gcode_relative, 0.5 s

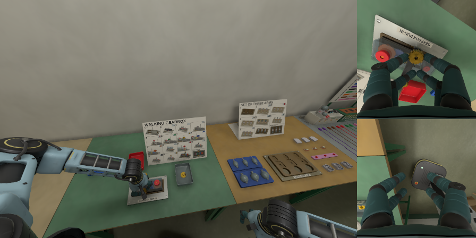R 261 -255 129, -1 0 -100, -95 -32 0, 41, tips 19 -29 131, 19 28 131, -19 28 131, -19 -29 131. L 331 252 93, 4 4 -100, -70 71 0, 28, tips 19 21 131, 19 -23 131, -19 -8 127, -19 8 127. Base. Camera 135 16 780, 74 15 -66, 20 -98 0

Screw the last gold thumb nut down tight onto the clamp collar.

T1 G91 G1 X0.0 Y0.0 Z0.0 A0.0 B0.0 C0.0 S41.5
T2 G91 G1 X-19.4 Y0.3 Z-1.0 A-0.2 B-0.2 C61.7 S34.9
T2 M100 (thumb) -1.1 2.2 0.1
T2 M100 (index) 0.0 -2.1 0.1
T2 M100 (middle) 0.0 -15.3 3.7
T2 M100 (ring) 0.0 14.4 3.7
